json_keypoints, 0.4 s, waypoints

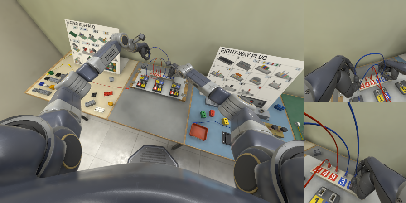R 704 -67 53, 14 39 -91, 98 -17 8, 1, tips 20 34 107, 19 54 108, 7 45 63, -10 43 56, -22 42 51. L 704 82 189, -4 -49 -87, -99 15 -4, 1, tips 19 -34 107, 19 -55 108, 7 -45 62, -10 -43 56, -22 -42 51. Base. Camera 101 7 664, 49 5 -87, 9 -100 0
{"right": {"points": [687.4, -113.6, 162.4, 693.5, -64.9, 52.4, 714.0, -68.4, 54.0], "thumb": [19.7, 33.9, 106.8], "index": [19.3, 54.1, 108.2], "middle": [6.6, 45.3, 62.8], "ring": [-9.9, 42.7, 56.2], "little": [-22.0, 42.1, 50.8]}, "left": {"points": [708.2, 140.6, 293.7, 693.5, 83.8, 188.5, 713.9, 80.7, 189.3], "thumb": [18.7, -34.2, 107.1], "index": [18.7, -54.7, 108.0], "middle": [6.6, -45.0, 62.3], "ring": [-10.1, -43.2, 55.7], "little": [-21.8, -42.2, 50.9]}, "base": [0.0, 0.0, 0.000]}

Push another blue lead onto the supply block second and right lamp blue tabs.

{"right": {"points": [684.1, -113.3, 146.0, 690.5, -64.7, 36.0, 710.1, -68.1, 37.5], "thumb": [19.7, 50.9, 96.8], "index": [21.5, 39.1, 97.3], "middle": [6.7, 44.6, 62.6], "ring": [-10.0, 43.0, 56.1], "little": [-21.9, 42.0, 51.7]}, "left": {"points": [707.4, 140.3, 293.4, 693.6, 83.5, 188.1, 713.5, 80.6, 189.0], "thumb": [19.8, -42.7, 103.5], "index": [20.9, -46.2, 102.9], "ring": [-10.2, -43.3, 55.5], "little": [-22.0, -42.1, 51.4]}, "base": [-0.4, -0.5, 0.000]}
